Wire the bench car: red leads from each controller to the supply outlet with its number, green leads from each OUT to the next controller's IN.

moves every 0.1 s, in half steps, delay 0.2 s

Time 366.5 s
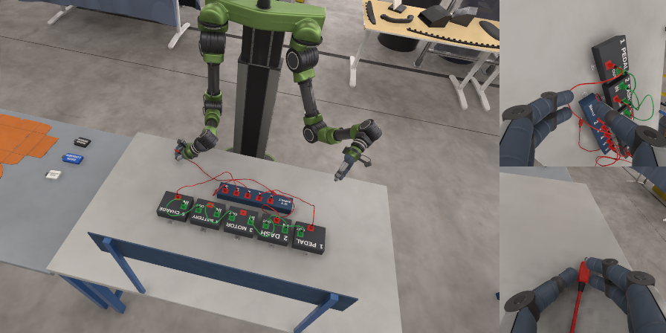C551 R429796510437560549539470587010t500486645i512512647m488514646e470776582 L618745441469588465444453432023t500521645i512481647m488480647e608760527

Rt500499500i500495500m500501500
Rt500506498i500497499m500495498
Rt500516493i500491495m500487495
Rt500525487i500484491m500480491
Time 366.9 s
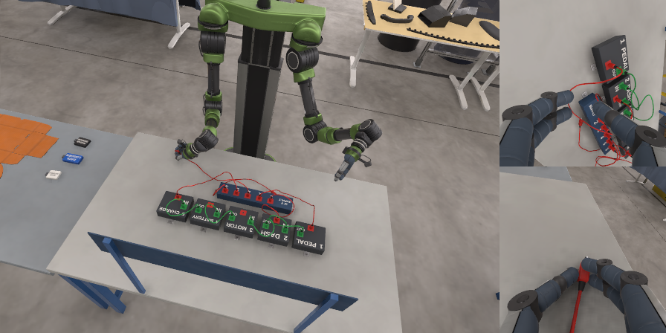C551 R429796510437560549539470587006t500487646i512507647m488513647e471776582 L618745441469588465444453432023t500521645i512481647m488480647e608760527

Rt500524486i500484491m500477489
Rt500521488m500474487
hold
Rt500519490m500473487
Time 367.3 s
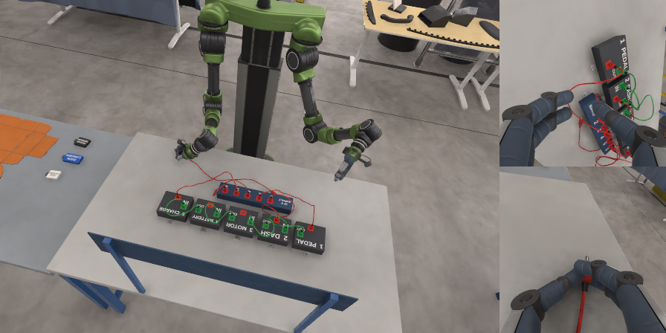C551 R429796510437560549539470587000t500493643i512498642m488515647e470776582 L618745441469588465444453432023t500521645i512481647m488480647e608760527

R498494500496500499500
R499486496494500499500
R498472489488500500500
R499460484486500499500
R499452482482500499500
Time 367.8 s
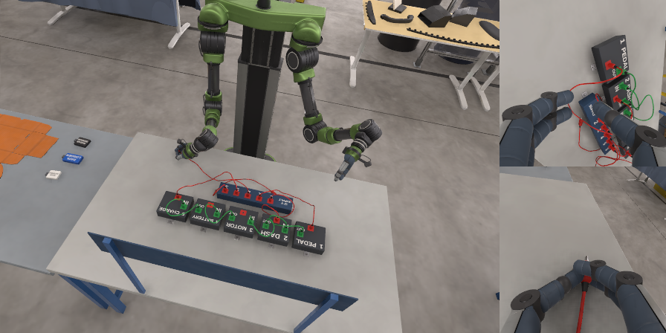C551 R429795510437561548539472588000t500493643i512498642m488514647e470776582 L618745441469588465444453432023t500521645i512481647m488480647e608760527

R500448480482500501500
R498446479480500500500t500519490m500472486
R498444481480500500500
R498446481480500500500
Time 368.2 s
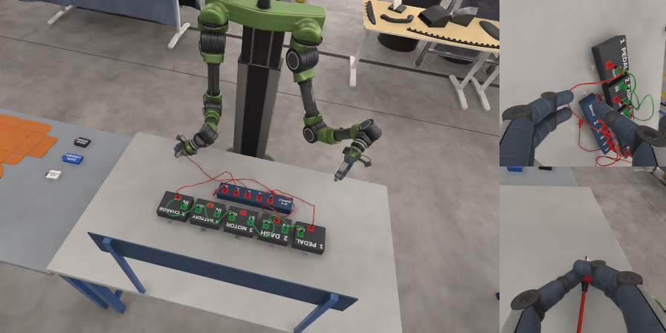C551 R429788506437565542539479590000t500493643i512498642m488514647e470776581 L618745441469588465444453432023t500521645i512481647m488480647e608760527

R499446484482500501500
R499446484482500501500
R499444482482500501500
R504444478476502497500
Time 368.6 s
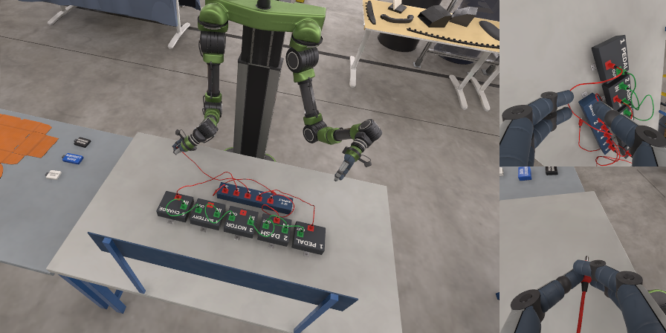C551 R429780503437569535539489591000t500493643i512498642m488514647e470776578 L618745441469588465444453432023t500521645i512481647m488480647e608760527

R509442473472506497500
R517440463465510493500
R525438454459514490500t500518491m500472485
R533436445454518487500
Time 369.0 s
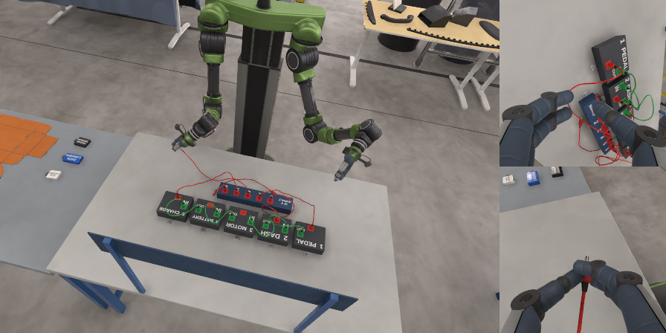C551 R430771499438574527540500592000t500493643i512498642m488514647e471775575 L618745441469588465444453432023t500521645i512481647m488480647e608760527

R536434442452520485500
R538434440450520482500
R538434440450520482500
R540434439451520480500
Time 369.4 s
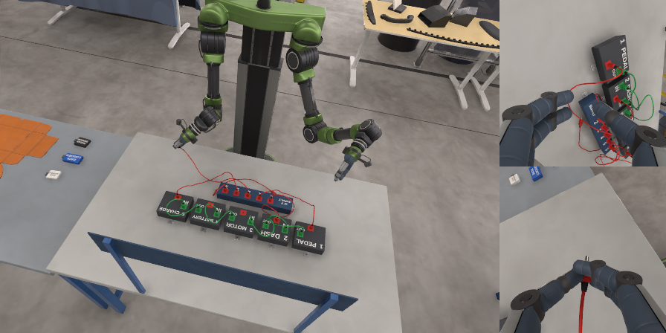C551 R435762490445583514549518585000t500492643i512498642m488514647e471773567 L618745441469588465444453432023t500521645i512481647m488480647e608760527

R540434439453520481500
R542436439455520479500
R542436439456520477500
R544438439456520477500
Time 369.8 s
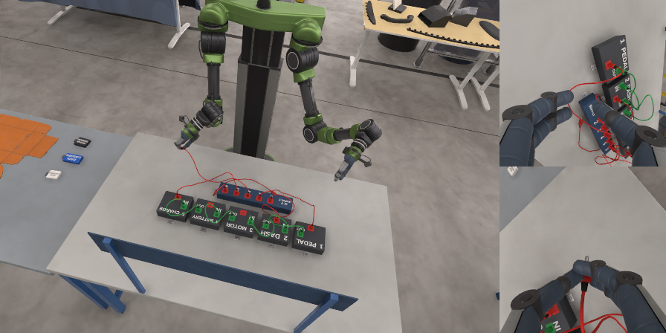C551 R441752480455589497560533573000t500492643i512498642m488514647e473769557 L618745441469588465444453432023t500521645i512481647m488480647e608760527

R545438437456520477500t500518491i500491495m500471484
R545440437458520476500
R547440438460520476500
R547442438460520474500
